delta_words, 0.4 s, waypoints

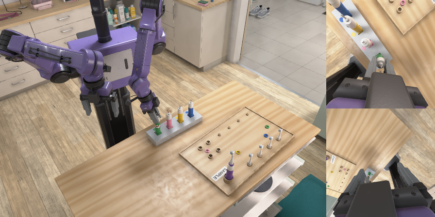R -254 638 734, 0 100 0, -99 0 13, 94. L -75 871 937, 30 95 -6, -20 0 -98, 25. Base. Camera 1004, -3 65 76, 100 5 0

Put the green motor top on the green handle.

R right 0 L left 1 down 3 tipaway 0 close 25 B500500500
